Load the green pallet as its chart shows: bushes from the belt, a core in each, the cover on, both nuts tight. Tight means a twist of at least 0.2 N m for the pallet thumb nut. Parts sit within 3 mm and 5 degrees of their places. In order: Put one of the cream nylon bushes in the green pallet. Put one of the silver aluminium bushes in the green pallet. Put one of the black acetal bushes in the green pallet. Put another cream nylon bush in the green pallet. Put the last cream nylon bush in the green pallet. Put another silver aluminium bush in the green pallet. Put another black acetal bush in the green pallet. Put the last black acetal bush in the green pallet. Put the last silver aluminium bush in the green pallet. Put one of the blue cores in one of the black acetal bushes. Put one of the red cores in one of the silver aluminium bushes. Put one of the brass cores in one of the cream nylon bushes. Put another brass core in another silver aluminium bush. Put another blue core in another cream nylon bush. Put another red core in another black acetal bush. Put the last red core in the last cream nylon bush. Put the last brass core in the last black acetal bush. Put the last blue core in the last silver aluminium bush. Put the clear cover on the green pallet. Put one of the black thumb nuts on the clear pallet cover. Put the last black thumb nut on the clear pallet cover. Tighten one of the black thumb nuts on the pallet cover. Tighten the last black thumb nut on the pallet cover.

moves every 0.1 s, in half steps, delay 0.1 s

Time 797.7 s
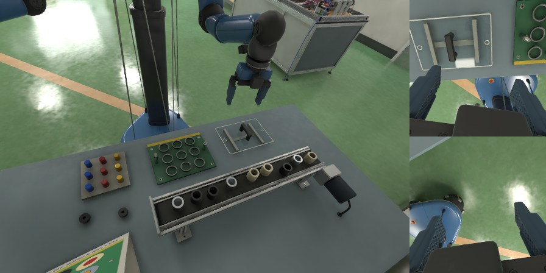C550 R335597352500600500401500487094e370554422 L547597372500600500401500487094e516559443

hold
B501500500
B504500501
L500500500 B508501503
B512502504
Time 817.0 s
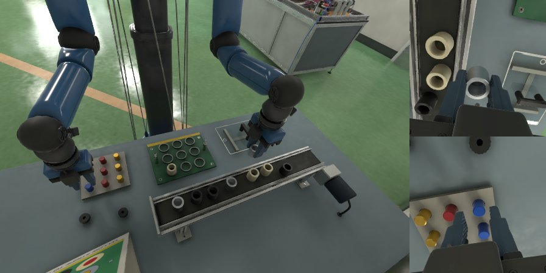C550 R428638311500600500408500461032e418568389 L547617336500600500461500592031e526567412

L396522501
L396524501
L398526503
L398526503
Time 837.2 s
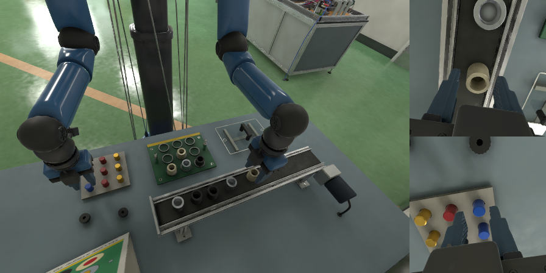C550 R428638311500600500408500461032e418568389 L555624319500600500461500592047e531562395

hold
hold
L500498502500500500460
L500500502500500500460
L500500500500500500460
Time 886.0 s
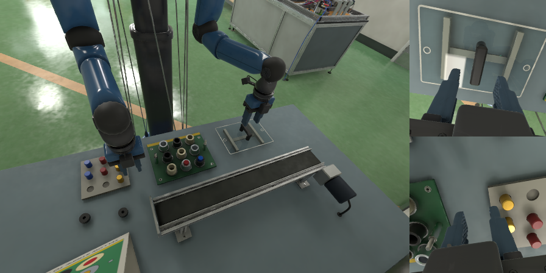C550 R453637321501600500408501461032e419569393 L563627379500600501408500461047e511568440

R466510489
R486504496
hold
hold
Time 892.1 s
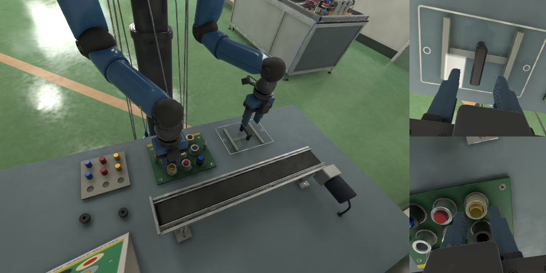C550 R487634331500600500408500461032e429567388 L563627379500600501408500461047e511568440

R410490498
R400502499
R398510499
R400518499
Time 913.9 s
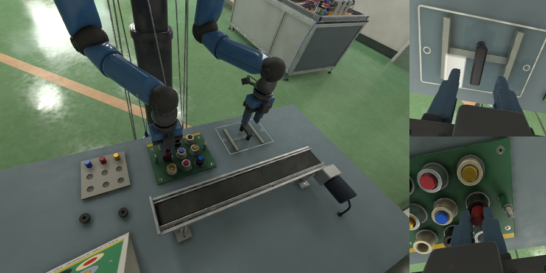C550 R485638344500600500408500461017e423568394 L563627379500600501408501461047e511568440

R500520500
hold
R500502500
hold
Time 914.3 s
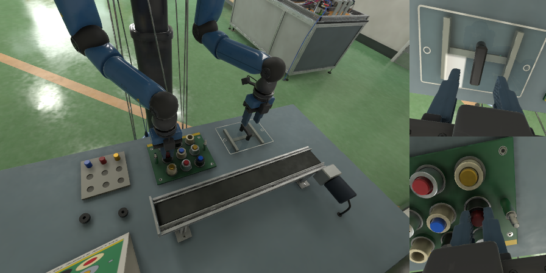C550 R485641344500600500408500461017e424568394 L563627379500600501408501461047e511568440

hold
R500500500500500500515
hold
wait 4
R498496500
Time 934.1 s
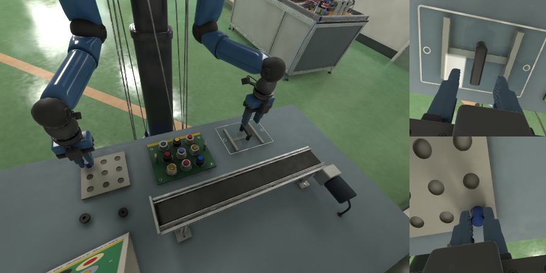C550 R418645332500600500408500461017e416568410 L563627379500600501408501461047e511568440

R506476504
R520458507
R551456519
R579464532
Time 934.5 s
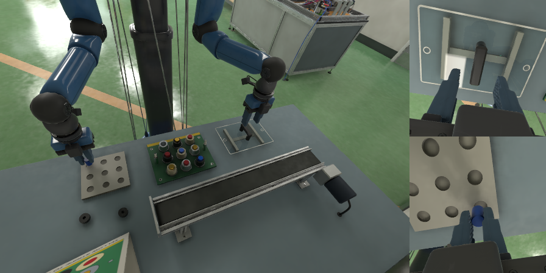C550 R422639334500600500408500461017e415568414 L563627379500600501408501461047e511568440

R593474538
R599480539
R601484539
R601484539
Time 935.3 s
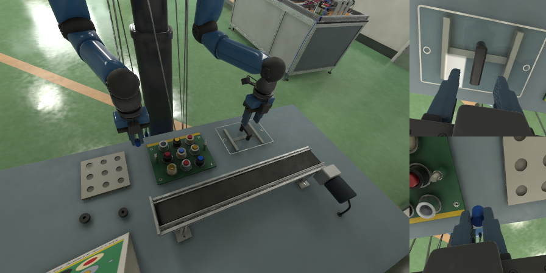C550 R467629352500600499408499461017e409568407 L563627379500600501408501461047e511568440

R577488530
R555492521
R528494509
hold
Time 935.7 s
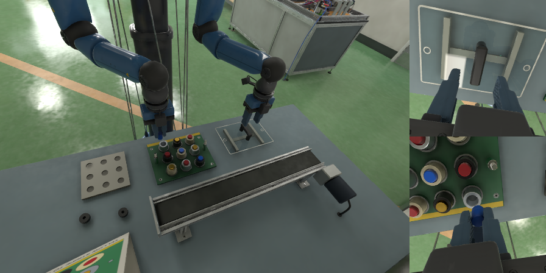C550 R479627356500600500408500461017e413569402 L563627379500600501408501461047e511568440

R500500500
hold
R500504500
R500522500
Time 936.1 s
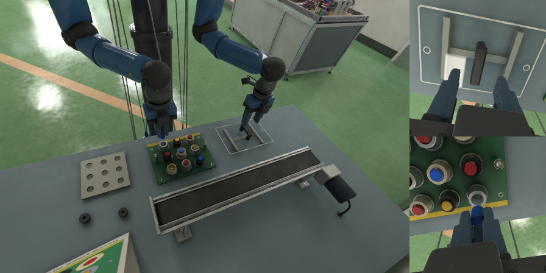C550 R479627357500600500408500461017e413569402 L563626380500600501408501461047e511568440

R500538498
R500542498
R500538500
R500530500
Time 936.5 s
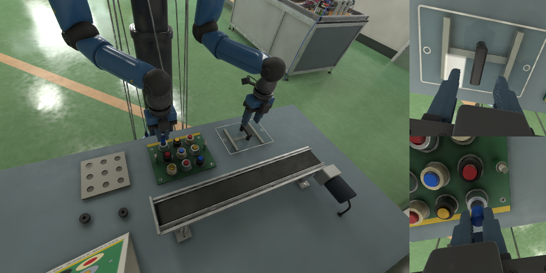C550 R479635356500600500408500461017e414569402 L563627379500600501408501461047e511568440

R500522500
R500520500
R500520500
R500512500
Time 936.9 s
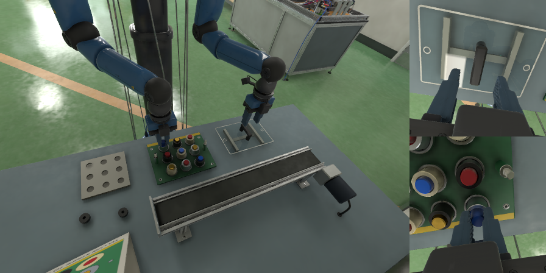C550 R479641356500600500408500461017e414569401 L563627380500600501408501461047e511568440

hold
hold
R500500500500500500515
hold
hold
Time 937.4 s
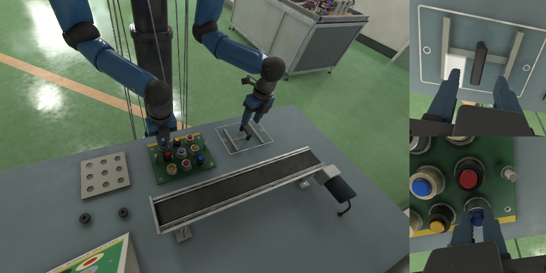C550 R479641356500600500408500461017e414569401 L563627379500600501408501461047e511568440

hold
hold
hold
R500496500 L500504500
R500480500 L498522502
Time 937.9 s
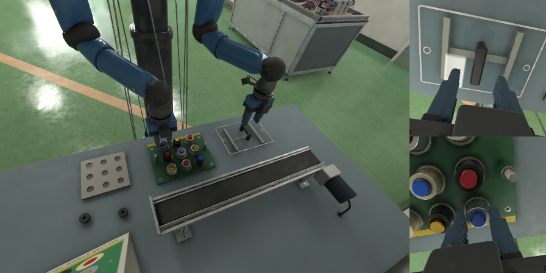C550 R479641356500600500408500461032e414569401 L563627379500600501408501461047e511568440

R500464500 L498540502
R500460502 L498552502498500500500
R500466502 L498554500
R500482500 L498542500
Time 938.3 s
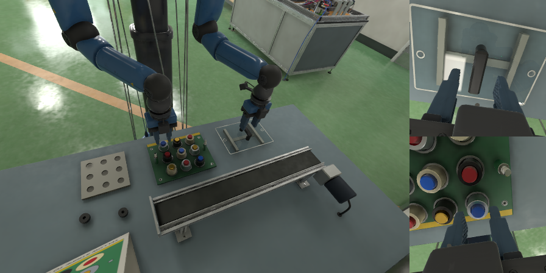C550 R479633356500600500408500461032e414569402 L563638380500600500408500461047e511568440

L500526500
hold
L500502500
hold
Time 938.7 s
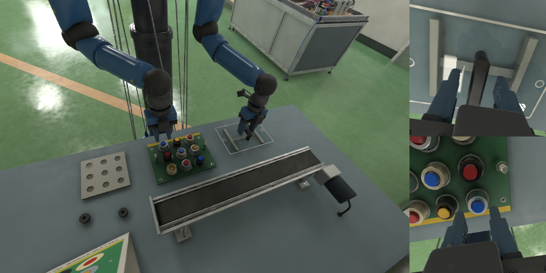C550 R479633356500600500408500461032e414569402 L563641380500600500408500461047e511568439

hold
R500498500500500500510 L500498500500500500460
L500498500500500500460
L500500500500500500460
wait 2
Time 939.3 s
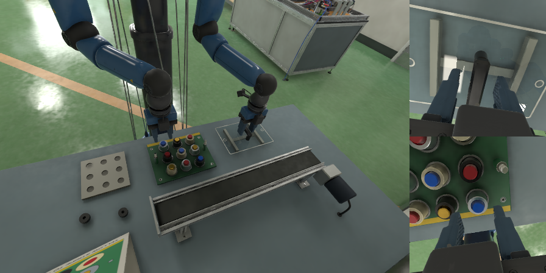C550 R479633356500600500408500461042e414569402 L563641380500600500408500461041e511568439

L500500500500500500466
hold
hold
R496500496 L500494500
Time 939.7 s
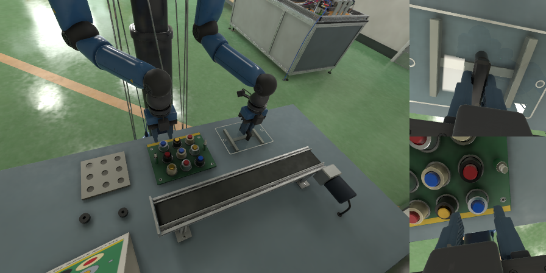C550 R479633356500600500408500461042e414569402 L563641380500600500408500461018e511568439

R483500478 L500472500
R469498457 L500448500
R454498435 L496434498
R444498419 L486430492
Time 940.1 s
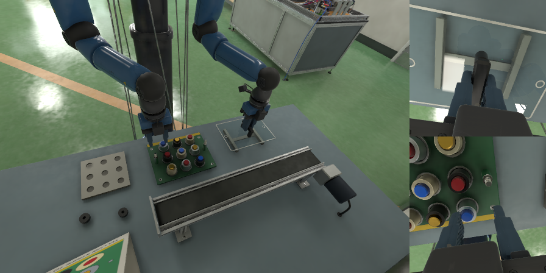C550 R473632347500600500408500461042e414569402 L562632380500600500408500461018e510568440

R438502414 L457448481
R438506414 L431472470
R440510414 L415488460
R440512416 L409496456
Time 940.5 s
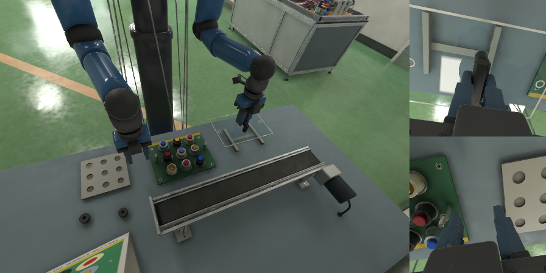C550 R460634328501600501408501461042e418569397 L549624374501600500408501461018e512567445

R440514416 L407500456
R440516414 L407500456
R440518414 L405500454
R440518414 L405500454
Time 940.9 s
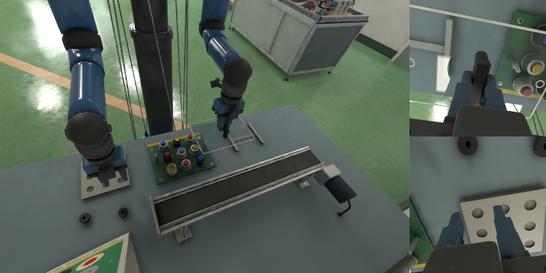C550 R446637310501600500408501461042e421567385 L529624364501600500408501461018e519568443

R440516416 L405498456
R444514421 L407498456
R456512437 L407498454
R469508457 L411498458
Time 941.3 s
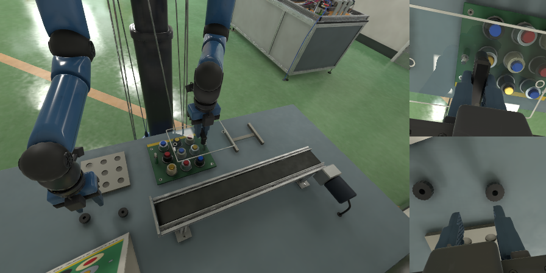C550 R434641292500600501408501461042e421564370 L506624353501600500408501461018e521569433

R485502478 L429498468
R496500494 L451498477
L476498489
hold
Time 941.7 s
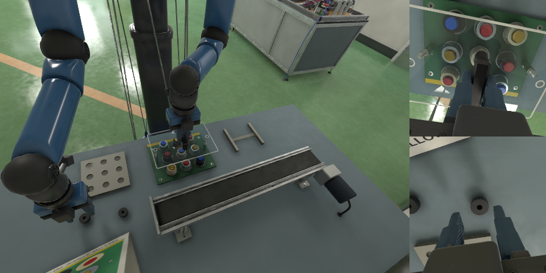C550 R432641290500600500408500461042e421563367 L497624350500600500408500461018e520569426

hold
hold
L500512498
L502526498
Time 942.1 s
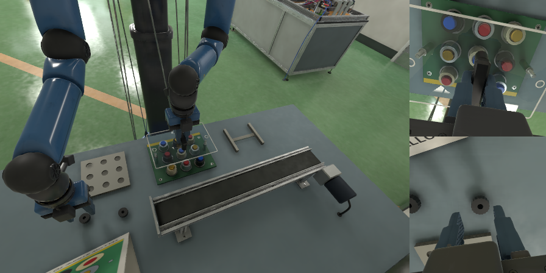C550 R433641290500600500408500461042e421563367 L497625349500600500408500461018e520569426

L502524500
L500516500
L500514500
L500514500
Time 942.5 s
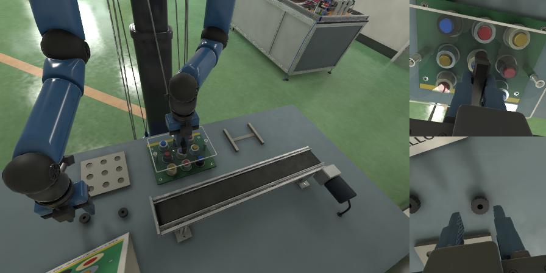C550 R433641290500600500408500461042e421563367 L497631349500600500408500461018e520569426

L500514500
L500512500
L500506500
hold
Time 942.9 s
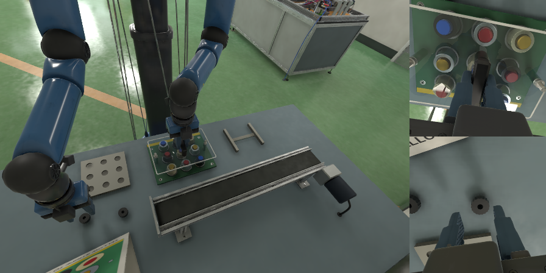C550 R432641290500600500408500461042e421563367 L497633349500600500408500461018e520569426

hold
L500502500500500500525
hold
hold
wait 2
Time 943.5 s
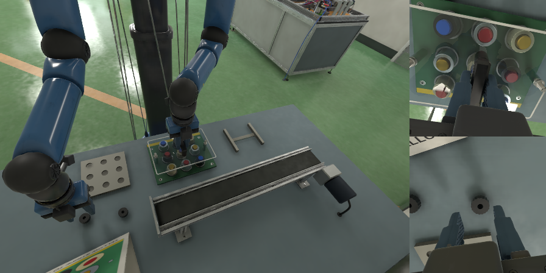C550 R433641290500600500408500461042e421563367 L497633349500600500408500461035e520569426

hold
hold
hold
R498510498 L500486502
R496530494 L500464502
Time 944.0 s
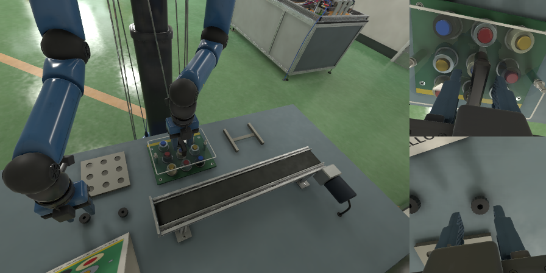C550 R432642290500600500408500461042e421562366 L497632349500600500408500461043e520569426

R496540492 L500450500
R498536496 L500450498
R500524498 L500464498
L500484500
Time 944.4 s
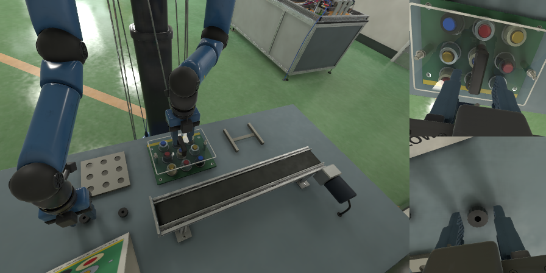C550 R432650289500600500408500461042e422561362 L497622349500600500408500461043e520569426

hold
R500498502
hold
R500500500500500500460
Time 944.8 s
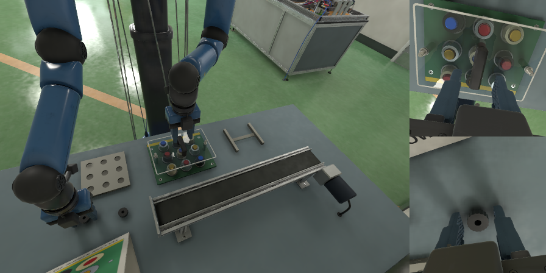C550 R432650289500600500408500461042e422561363 L497622349500600500408500461043e520569426

R500500500500500500460
R500500500500500500460
hold
R500498500500500500464
hold
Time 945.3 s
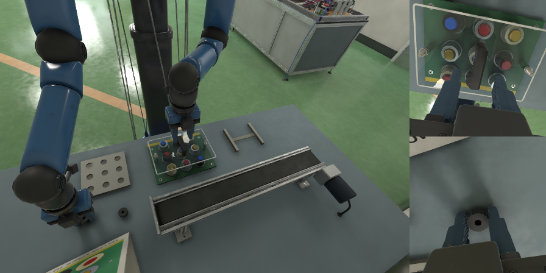C550 R432650289500600500408500461027e422561362 L497622349500600500408500461043e520569426

R502490502 L500498490
R508478506 L497494472
R522472517 L497492450
R545474535 L496490428
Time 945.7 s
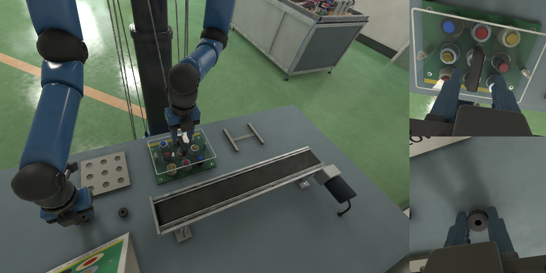C550 R434646291500600500408500461027e422562366 L497621343500600500408500461043e518568420

R561478544 L496486416
R569484550 L496484412
R571488552 L496486412
R569490554 L496486414
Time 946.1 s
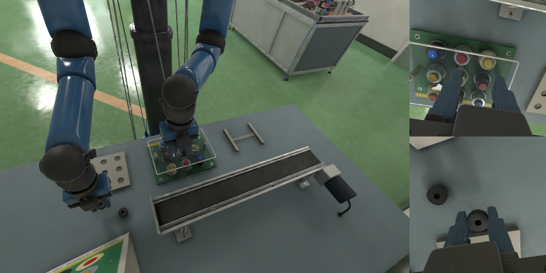C550 R449642301500600500408500461027e424565376 L496618324500600500408500461043e514565401

R559490546 L496488428
R545492533 L497490448
R527496519 L497494468
R510498508
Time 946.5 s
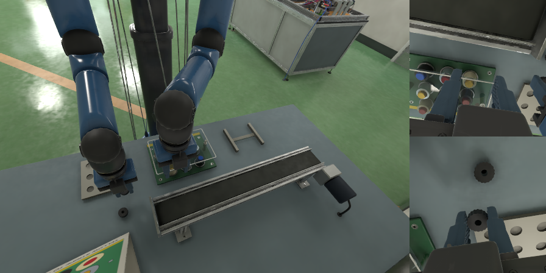C550 R459641309500600500408500461026e426566380 L495616312500600500408500461043e512560390

R502498502
hold
hold
hold
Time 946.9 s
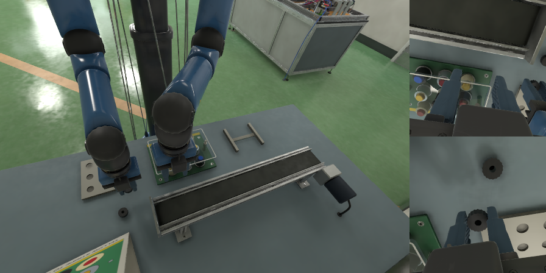C550 R459640309500600500408500461026e426566380 L495616312500600500408500461043e512560390

B500499500
R500500500 B501492500
B503480500
B506466500
B507456500
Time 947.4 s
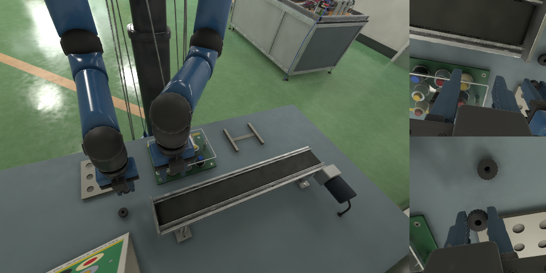C550 R453640307499600500408499461026e418566377 L489616309499600500408499461043e504560386

B508449500
L492500496 B508447500
B508449501
B507456501
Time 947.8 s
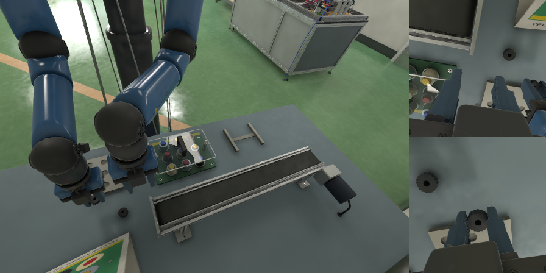C550 R430641296501600500408501461026e397566367 L465616298501600500408501461043e483560377

B506467501
B503480500
hold
hold
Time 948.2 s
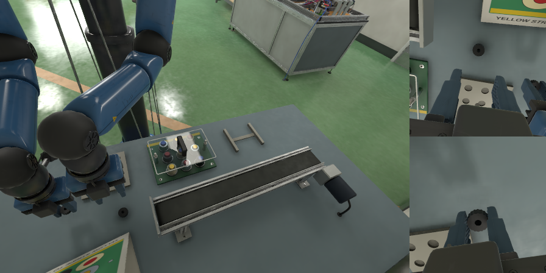C550 R421641292501600500408501461026e388566363 L457616294501600500408501461043e474560373

L506524506 B500500500
L504556504
L500582502
L498594500
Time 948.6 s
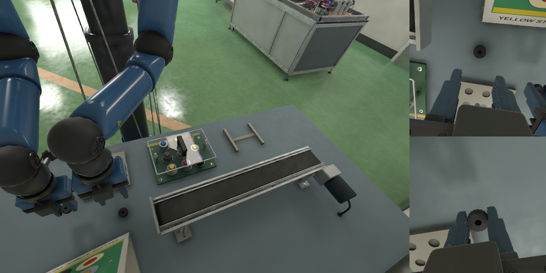C550 R422640293500600500408500461026e388566363 L458625295500600500408500461043e474560373

L498582500
L500558500
L502528502498500502500
hold
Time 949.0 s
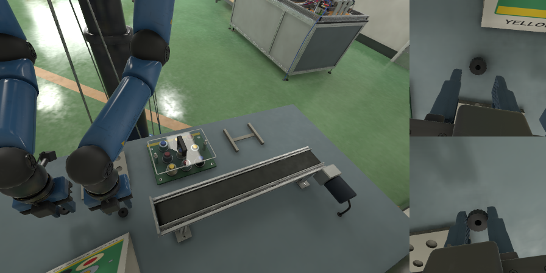C550 R421641292500600500408500461026e388566363 L457641295500600500408500461043e474558370

hold
hold
hold
hold
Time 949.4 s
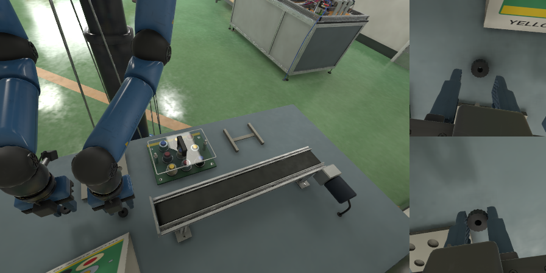C550 R422641292500600500408500461026e388566363 L458641295500600500408500461043e474558370

L500500498
R500498500
L500500500
hold
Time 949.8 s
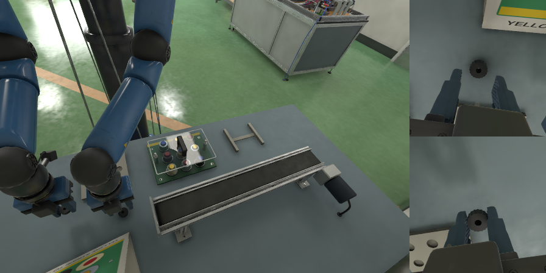C550 R422640292500600500408500461026e388566363 L458641295500600500408500461043e474558370

R498500500
hold
L498512498
L498532496500500498500
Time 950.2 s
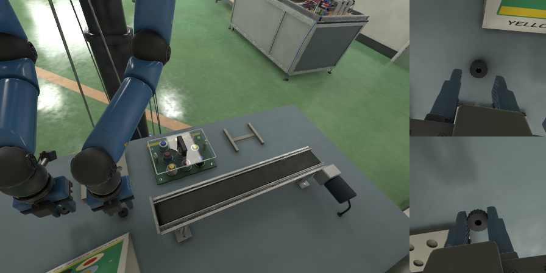C550 R421640292500600500408500461026e388566363 L457642295500600500408500461043e474558369

L500540496
L500534498
L500522498
hold
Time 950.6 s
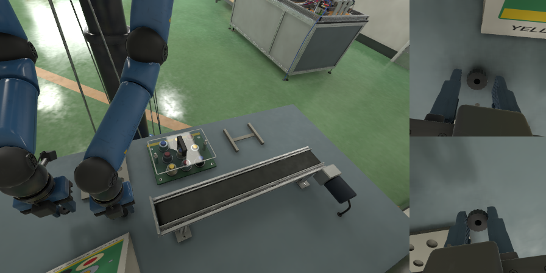C550 R421641292500600500408500461026e388566363 L457650294501600500408501461043e472555364

L500500500
hold
hold
hold
